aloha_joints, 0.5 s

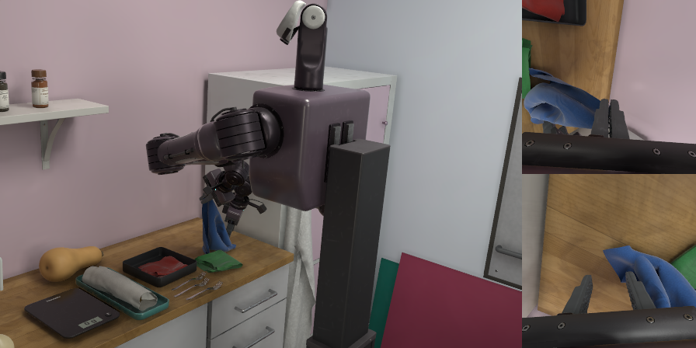R joints 6 14 0 86 -35 -69 5, 540 -280 935, 32 -4 -95, -47 86 -20, 46. L joints 70 -2 -96 80 -51 -66 59, 541 -148 1088, 77 -10 -64, 64 3 77, 2. Torso joints 940. Base. Camera -739 1156 1708, 60 -75 -27, -77 -64 6
[1.213, -0.043, -1.683, 1.394, -0.888, -1.153, 1.031, 0.02, 0.106, 0.249, 0.002, 1.496, -0.605, -1.210, 0.092, 0.42, 0.940, 0.000, 0.000, 0.000]

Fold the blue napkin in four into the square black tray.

[1.213, -0.043, -1.684, 1.394, -0.888, -1.153, 1.031, 0.02, 0.120, 0.142, 0.127, 1.428, -0.558, -1.265, 0.197, 0.38, 0.940, 0.000, 0.000, 0.001]
